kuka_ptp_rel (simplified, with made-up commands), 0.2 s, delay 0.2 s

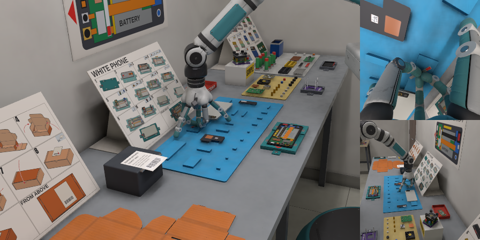R joints -11 55 79 0 46 62, 682 119 14, 0 -1 -100, 63 -77 1, 2, tips 0 -9 132, 107 -35 134, 6 7 133, -6 7 133, -107 -35 134. Torso joints 705. Base. Camera 519 1361 576, 16 -90 -39, -99 -15 -6

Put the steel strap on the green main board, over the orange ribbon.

PTP_REL {A1 0.01, A2 -0.36, A3 0.05, A4 0.00, A5 0.30, A6 -0.02}
GRIP(0.0)
SET_index({index_x -1.1, index_y -0.2, index_z 0.6})
